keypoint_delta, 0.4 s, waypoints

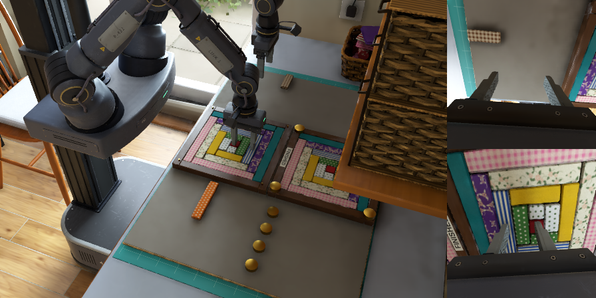R 51 930 967, 0 100 0, -93 0 37, 44. L 125 848 1231, 0 100 0, -37 0 -93, 79. Camera 1716, -1 70 71, 100 1 0

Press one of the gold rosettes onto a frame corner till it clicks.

R510461466505500523496500478 L500500500500500500500500500
